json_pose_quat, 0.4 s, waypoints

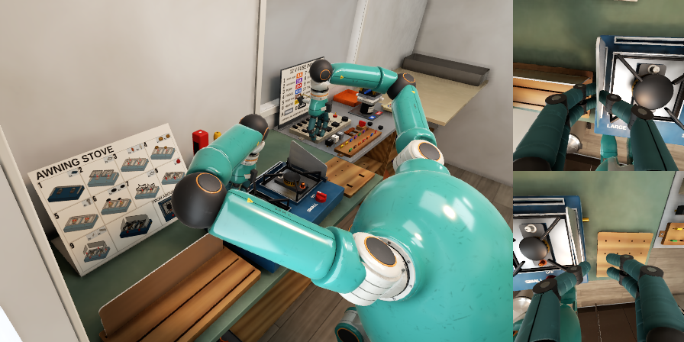R 443 -327 211, -4 -12 -99, -5 -99 12, 22, tips 0 -20 146, 12 19 146, -12 19 147. L 478 118 164, 16 11 -98, -6 -99 -12, 0, tips 0 7 144, 12 -6 146, -12 -6 146. Base. Camera 47 699 752, 44 -71 -55, -83 -56 5
{"right": {"position": [0.443, -0.327, 0.211], "rotation": [0.062, 0.998, -0.025, -0.019], "gripper": 0.022, "thumb": [0.000, -0.020, 0.146], "index": [0.012, 0.019, 0.146], "middle": [-0.012, 0.019, 0.147]}, "left": {"position": [0.478, 0.118, 0.164], "rotation": [0.057, -0.995, 0.034, -0.077], "gripper": 0.000, "thumb": [0.000, 0.007, 0.144], "index": [0.012, -0.006, 0.146], "middle": [-0.012, -0.006, 0.146]}, "base": [0.000, 0.000, 0.000]}

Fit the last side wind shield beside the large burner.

{"right": {"gripper": 0.023, "thumb": [0.000, -0.021, 0.146], "middle": [-0.012, 0.020, 0.147]}, "left": {"position": [0.464, 0.121, 0.162], "rotation": [0.055, -0.996, 0.035, -0.068], "thumb": [0.000, -0.025, 0.122], "index": [0.012, 0.020, 0.130], "middle": [-0.012, 0.021, 0.130]}}
